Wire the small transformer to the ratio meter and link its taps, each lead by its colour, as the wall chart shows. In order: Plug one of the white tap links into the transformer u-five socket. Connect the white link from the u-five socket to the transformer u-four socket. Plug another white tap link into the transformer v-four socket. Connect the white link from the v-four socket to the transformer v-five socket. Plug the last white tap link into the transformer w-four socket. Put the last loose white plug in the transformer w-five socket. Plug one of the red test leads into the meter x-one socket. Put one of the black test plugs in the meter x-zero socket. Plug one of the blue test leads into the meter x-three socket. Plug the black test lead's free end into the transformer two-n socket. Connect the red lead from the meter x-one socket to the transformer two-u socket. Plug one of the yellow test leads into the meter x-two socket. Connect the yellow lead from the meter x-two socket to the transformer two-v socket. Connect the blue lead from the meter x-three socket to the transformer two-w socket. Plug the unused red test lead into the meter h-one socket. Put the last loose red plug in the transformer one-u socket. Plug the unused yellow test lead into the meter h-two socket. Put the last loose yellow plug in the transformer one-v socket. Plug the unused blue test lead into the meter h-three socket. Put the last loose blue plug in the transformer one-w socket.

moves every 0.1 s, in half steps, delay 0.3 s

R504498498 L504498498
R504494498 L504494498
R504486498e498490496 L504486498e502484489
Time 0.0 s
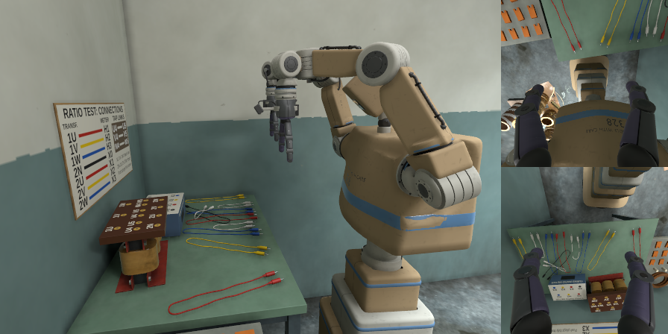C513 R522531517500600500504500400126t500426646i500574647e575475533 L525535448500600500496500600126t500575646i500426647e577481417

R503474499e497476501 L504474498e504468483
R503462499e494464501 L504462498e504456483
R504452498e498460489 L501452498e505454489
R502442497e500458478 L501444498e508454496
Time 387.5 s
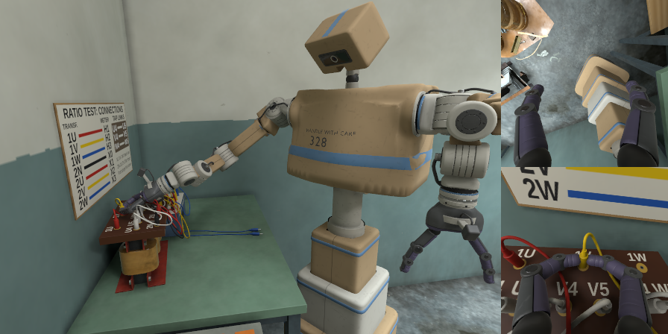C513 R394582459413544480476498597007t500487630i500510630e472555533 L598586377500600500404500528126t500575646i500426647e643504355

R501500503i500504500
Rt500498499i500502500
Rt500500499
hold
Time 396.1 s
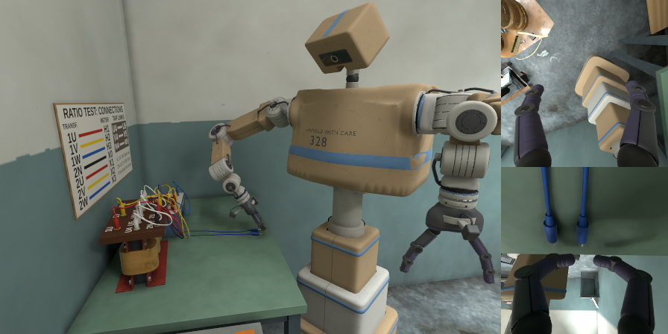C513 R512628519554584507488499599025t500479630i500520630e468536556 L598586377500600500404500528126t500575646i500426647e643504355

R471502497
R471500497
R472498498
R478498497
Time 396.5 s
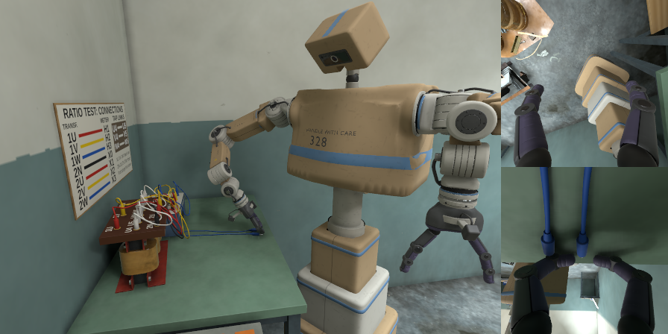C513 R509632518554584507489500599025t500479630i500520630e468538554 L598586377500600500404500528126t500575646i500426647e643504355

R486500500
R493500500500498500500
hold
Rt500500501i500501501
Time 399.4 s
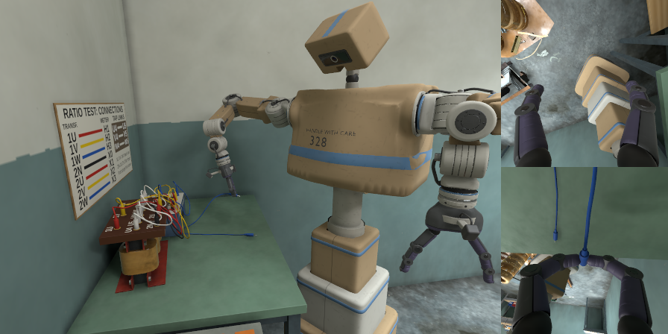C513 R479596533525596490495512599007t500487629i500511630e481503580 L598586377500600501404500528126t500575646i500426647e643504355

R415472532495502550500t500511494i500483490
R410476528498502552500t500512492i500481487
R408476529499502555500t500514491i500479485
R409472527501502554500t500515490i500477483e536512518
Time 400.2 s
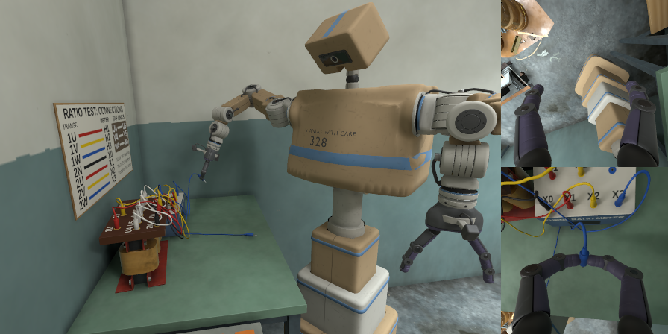C513 R440582547458590485490512599007t500487629i500511630e504493591 L598586377500600500404500528126t500575646i500426647e643504355

R418464524506508548500e498538506
R424470518506508541500
R429480512506506531500
R433494505504504519500
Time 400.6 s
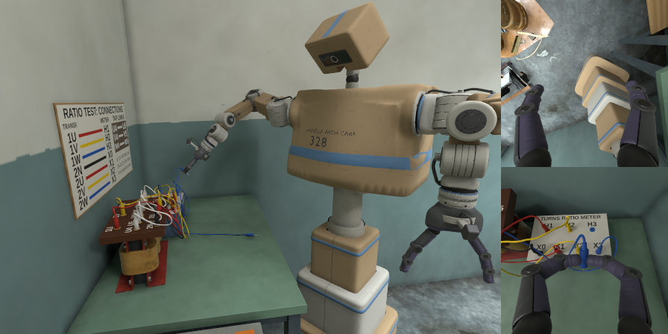C513 R421574553428569490491505599005t500488629i500510631e508498594 L598586377500600500404500528126t500575646i500426647e643504355

R437504500
R442510496
R447514495
R457520495
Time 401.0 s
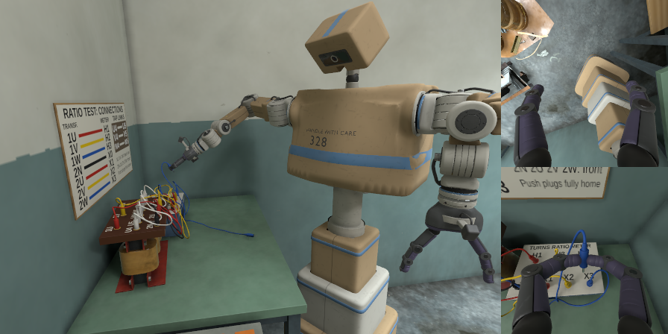C513 R405571555417555495494500600005t500488629i500510631e503504593 L598586377500600500404500528126t500575646i500426647e643504355

R466524496
R480530498
R488536499t500515490i500476482
R493540500t500513491i500478484
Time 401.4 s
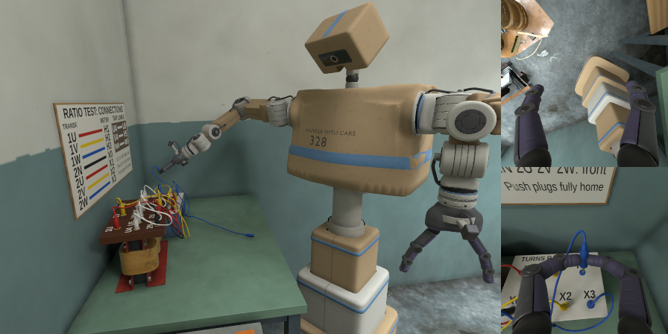C513 R394576554416555495494500600005t500488629i500510631e493507588 L598586377500600500404500528126t500575646i500426647e643504355

R496540499t500510494i500483489
R497540501t500507496i500487492
R497536501
R498530499
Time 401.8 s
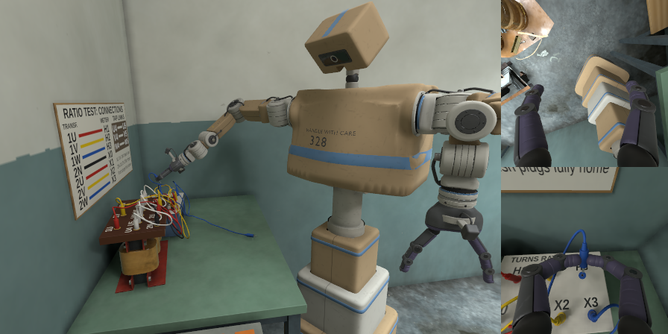C513 R390584554416555495494500600005t500488629i500510631e486509584 L598586377500600500404500528126t500575646i500426647e643504355

R500522500
R500514500
R502506501
hold
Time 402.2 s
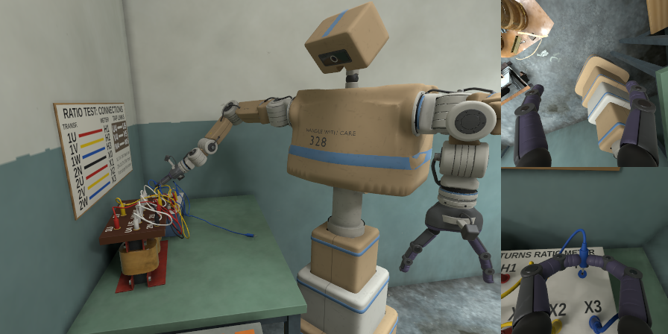C513 R389592554416555495494500600006t500487630i500510631e481511580 L598586377500600500404500528126t500575646i500426647e643504355

R503498499
hold
hold
hold
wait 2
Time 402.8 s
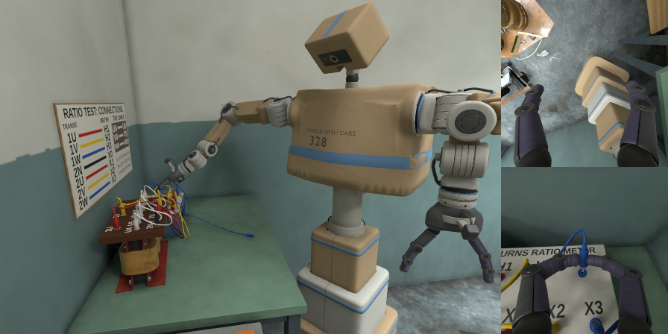C513 R389594554416555495494500600006t500487630i500510631e480512578 L598586377500600500404500528126t500575646i500426647e643504355

R503494499
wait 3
R501498498
R501502498
R500506500
R500508500
R500508500503500499500
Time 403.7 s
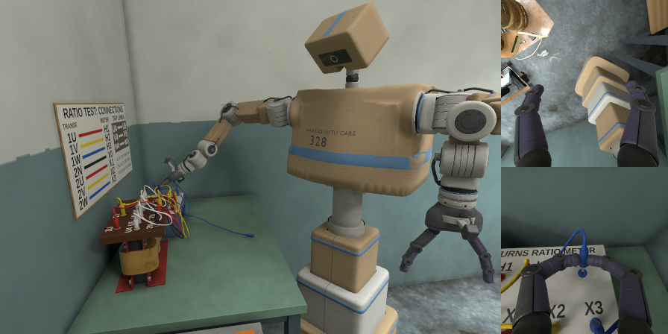C513 R389594554416555495494500600006t500487630i500510631e480512578 L598586377500600500404500528126t500575646i500426647e643504355

R498508499
R498506499
R500506500
R501506498501502498500
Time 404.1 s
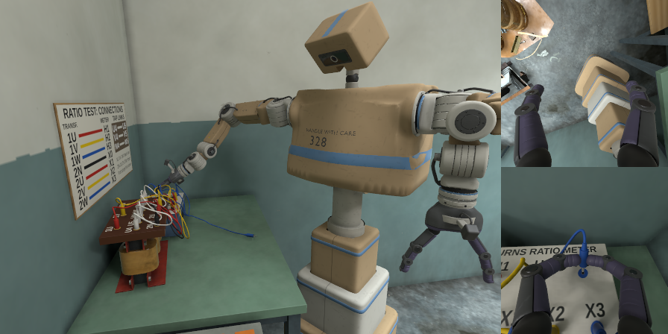C513 R388596554416555495494499600006t500487630i500510631e478513577 L598586377500600500404500528126t500575646i500426647e643504355

R501506498
R503506499
R503506502
R504506501
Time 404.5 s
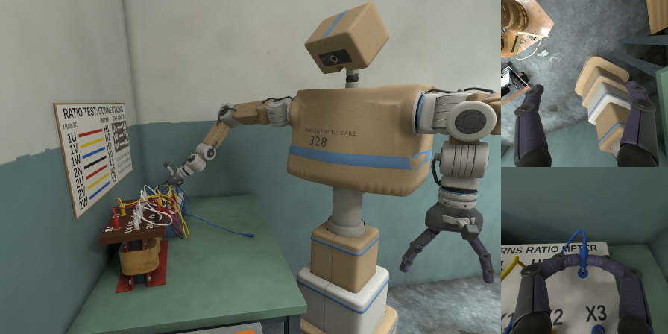C513 R388599554417555496495499600006t500487630i500510631e477515575 L598586377500600500404500528126t500575646i500426647e643504355

R503506499
R503506499t500510494i500485491
R503506499t500511493i500483489
R503504499t500513492i500480487
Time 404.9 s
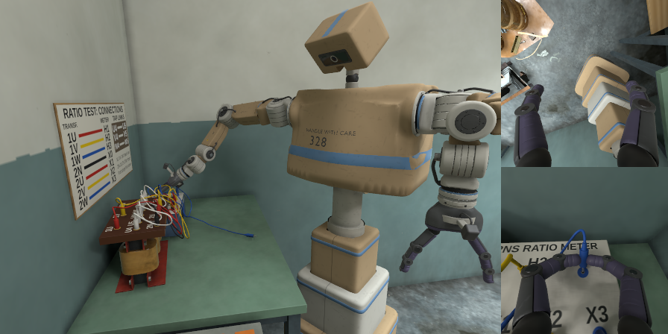C513 R388601554417556497495498600006t500487630i500510631e476515574 L598586377500600500404500528126t500575646i500426647e643504355

R503496499t500515490i500477483
hold
hold
hold
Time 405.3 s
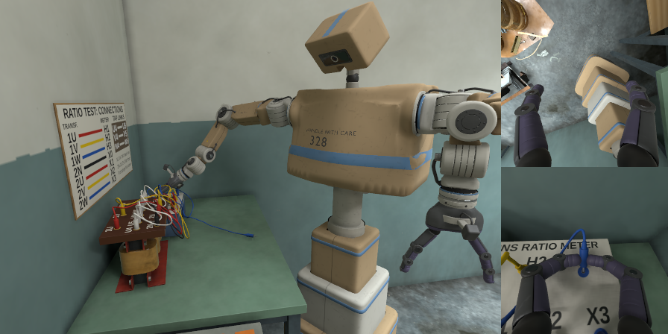C513 R387601554417556497495498600006t500488630i500510631e475516573 L598586377500600500404500528126t500575646i500426647e643504355

hold
hold
R504498501t500517488i500474480
R509498501
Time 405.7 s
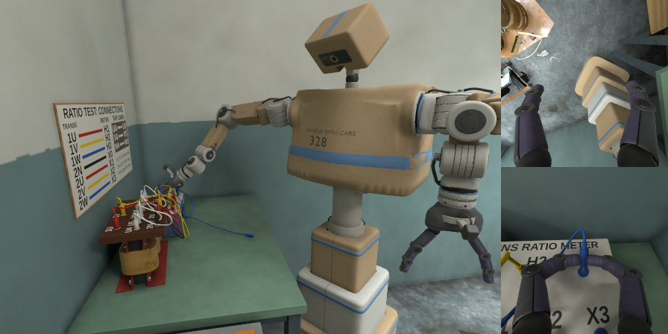C513 R387601554417556497495498600006t500488630i500510631e475516574 L598586377500600500404500528126t500575646i500426647e643504355

R512500501
R514500500
R519502501
R520502502
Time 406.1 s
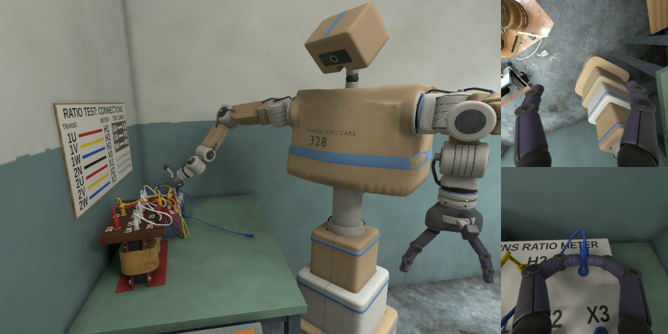C513 R388601554417556497495499600006t500488630i500510631e475516574 L598586377500600500404500528126t500575646i500426647e643504355

R522502500
R522502500
R519502501t500518487i500472478
hold
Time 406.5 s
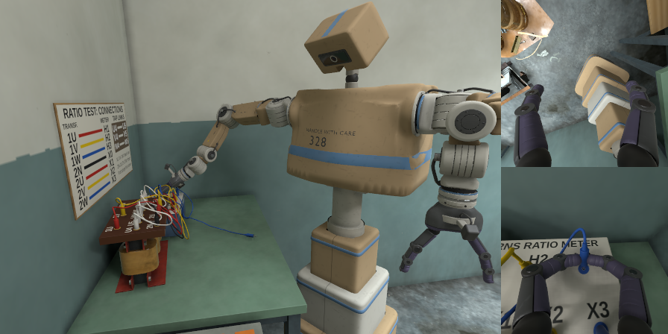C513 R389601554417555497495499600006t500488630i500511632e476515574 L598586377500600500404500528126t500575646i500426647e643504355

hold
hold
R511502502
R512502501
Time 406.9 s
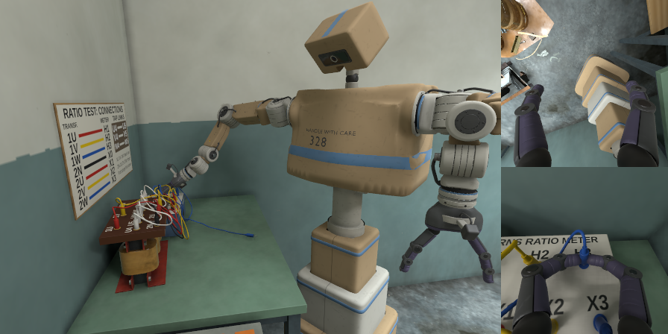C513 R391601554417555497495499600006t500488630i500511632e477515575 L598586377500600500404500528126t500575646i500426647e643504355

R512506501
R507508500
R507510500
R507512500
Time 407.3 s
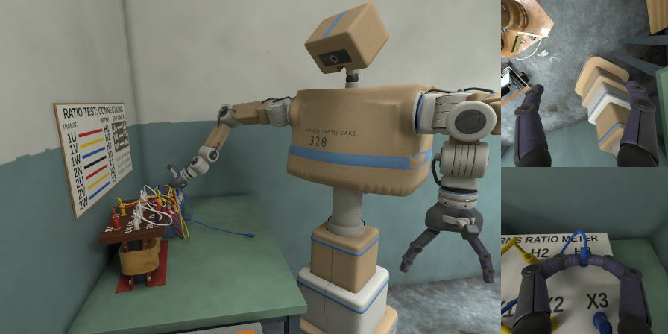C513 R391601554417556497495498600006t500488630i500511632e477515575 L598586377500600500404500528126t500575646i500426647e643504355

R507516500
R507520500
R507522500
R506522499
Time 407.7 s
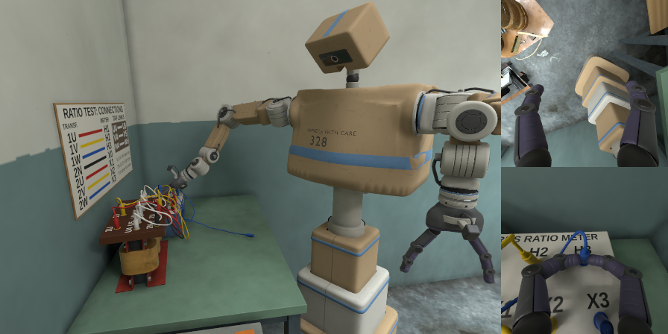C513 R391602554417555497495499600006t500488630i500511632e476515574 L598586377500600500404500528126t500575646i500426647e643504355

R501498503500500500500
hold
hold
R502498501
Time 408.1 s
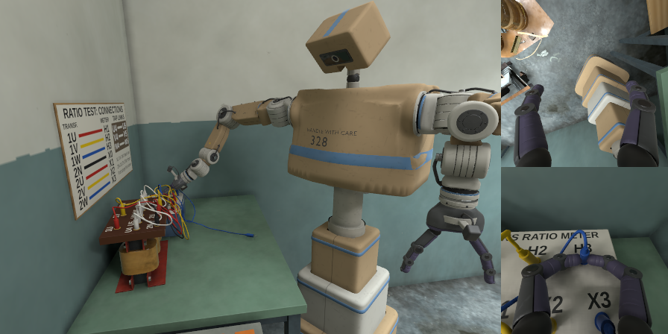C513 R392604554417556497495499600006t500488630i500511632e475516573 L599586377500600501404500528126t500575646i500426647e643504355

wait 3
R502496501
hold
hold
Rt500517488i500474480
Rt500510492i500482487
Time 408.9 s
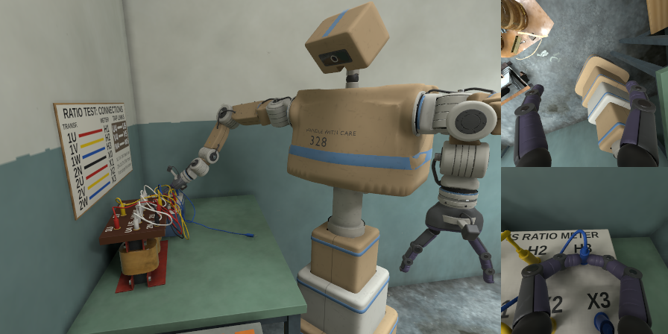C513 R392604554417556496495499600006t500488631i500511632e475516574 L598586377500600500404500528126t500575646i500426647e643504355

Rt500499497i500498495
Rt500492500i500509498
Rt500491501i500511499
Rt500491501i500511501
Rt500494500i500505501
hold
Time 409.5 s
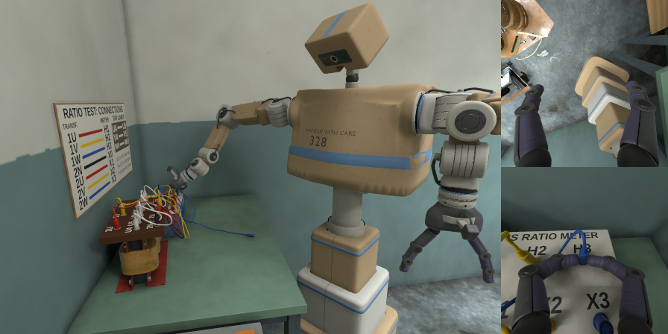C513 R391603554417556497495499600014t500483630i500514629e476516574 L598586377500600500404500528126t500575646i500426647e643504355

hold
Ri500499500
R503496499t500501500
R506492499
R510484500t500501500
